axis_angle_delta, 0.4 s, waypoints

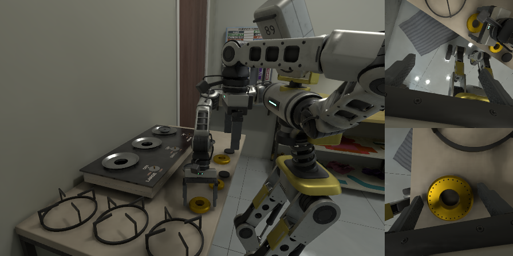R 382 162 23, 0 35 -94, 100 -1 0, 94. L 308 260 315, 0 0 -100, 0 -100 0, 110. Base. Camera 407 796 517, 1 -95 -32, -100 -2 2

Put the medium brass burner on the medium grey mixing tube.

right position: 0.0 0.0 -0.1; rotation: -0.52 -0.85 -0.04 0.5; gripper: 6.9
left position: 0.0 0.0 0.0
base: 0.0 0.0 0.0
